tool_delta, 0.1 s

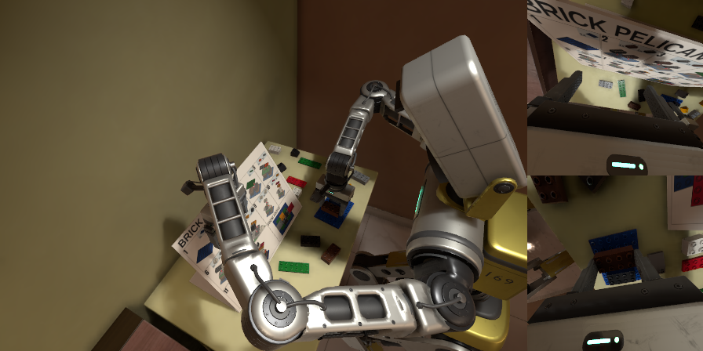R 169 795 566, 0 100 0, -81 0 58, 62. L -134 611 392, 0 100 0, 49 0 87, 110. Base. Camera 851, -6 73 68, 100 8 0

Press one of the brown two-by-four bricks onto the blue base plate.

R500500511500500500490 B500500500
